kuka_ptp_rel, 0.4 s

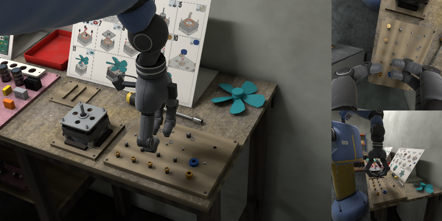R joints 117 27 -123 100 -67 20 94, 786 -137 79, -2 0 -100, 40 92 -1, 18, tips 0 -21 159, 15 20 160, -15 20 160. Torso joints 576. Camera 787 -917 766, 2 79 -62, 99 -9 -7

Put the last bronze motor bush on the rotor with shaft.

PTP_REL {A1 -1.61, A2 -0.08, A3 -3.22, A4 -7.89, A5 1.26, A6 1.47, A7 -10.06}
GRIP(18.9)
